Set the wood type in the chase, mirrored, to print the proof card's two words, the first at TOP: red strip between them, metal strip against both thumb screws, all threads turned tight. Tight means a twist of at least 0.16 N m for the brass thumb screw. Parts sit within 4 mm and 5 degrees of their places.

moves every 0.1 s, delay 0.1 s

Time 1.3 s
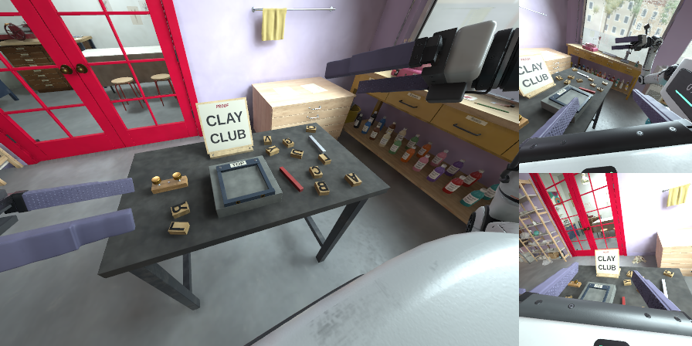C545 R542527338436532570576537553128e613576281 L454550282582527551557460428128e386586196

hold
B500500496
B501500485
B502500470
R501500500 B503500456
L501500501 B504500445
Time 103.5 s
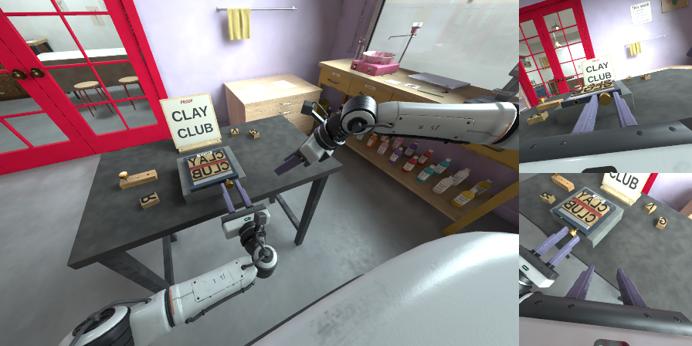C545 R518596349453582533557500582054e616532293 L473610342458499591591498542037e438596243

L500500499524500448500
L500500499525500448500e506508490
L500500500525500448500
L500500501524501448500
L500500500524501448500
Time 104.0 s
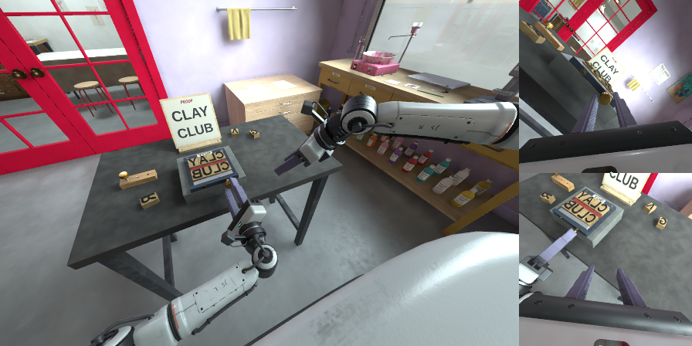C545 R518596349453582533557500582054e616532293 L473610342457499590541411519037e442601237

L500500499524500448500
L500500500524500448500e507505492
L500500500524501448500
L500500500524501448500
L500500500524500447500
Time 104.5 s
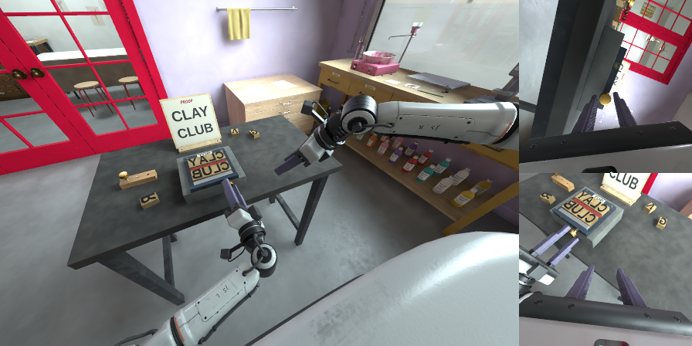C545 R518596349453582533557500582054e616532293 L473610342457500590447419475037e446605231

L500499500524500447500e506503494
L500500500525500448500
L500500500525500448500
L501500500524501448500
L501500500524501448500
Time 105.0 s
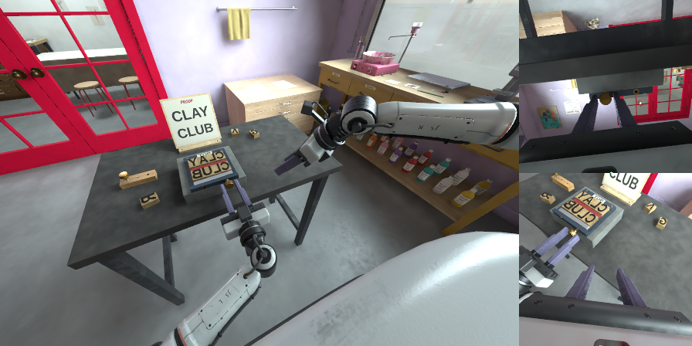C545 R518596349453582533557500582054e616532293 L473610342457500590411514458037e450607227

L500500500524500448500e504502495
L500500500524501449500e499501499
L499500500521501455500
L499500500516500465478e498500501
L500500500509500480500
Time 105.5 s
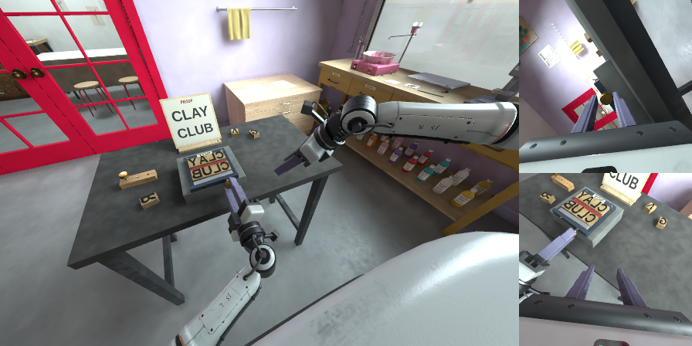C545 R518596349453582533557500582054e616532293 L473610342458500591465592484037e452608224

L500500500
hold
hold
hold
hold
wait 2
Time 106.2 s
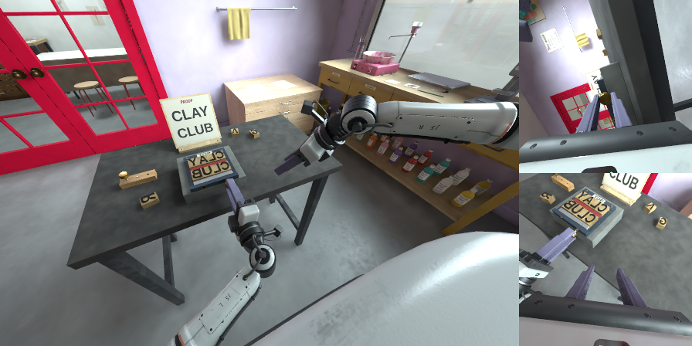C545 R518596349453582533557500582054e616532293 L473610342458500591482598491027e451608225

hold
hold
L500498500
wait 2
L500498500494500514500
L500498500487500530500e495497506
L500498500481500541500
L500498500478499548500
L500498500477499552500e494496509
